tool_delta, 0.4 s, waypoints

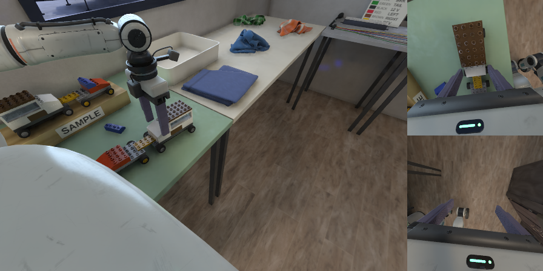R 497 156 95, 0 100 0, 77 0 -64, 128. L -146 385 415, 0 100 -1, 69 0 -72, 76. Base. Head 37 47. Camera 464, 0 73 69, 100 0 0

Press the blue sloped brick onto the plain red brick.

R500500500 L491485455500500495508 B500500500
